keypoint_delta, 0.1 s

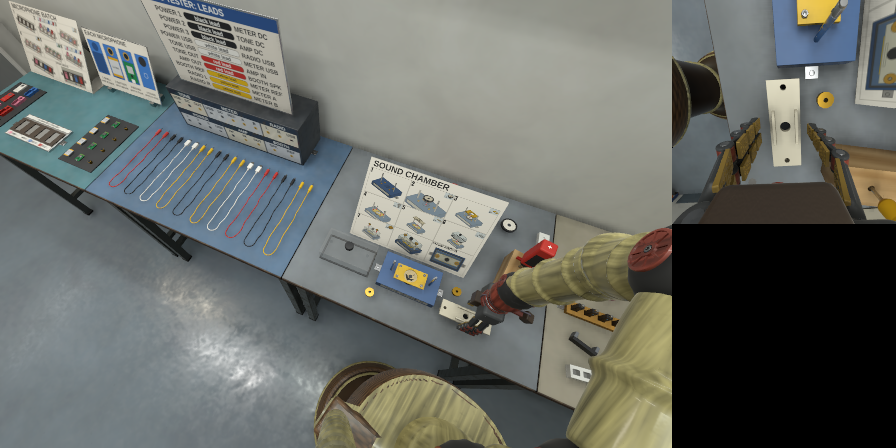R 402 927 185, 0 100 0, 42 0 91, 75. Base. Camera 987, 0 88 48, 100 0 0

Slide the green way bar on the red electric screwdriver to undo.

R508472498494501504508501497
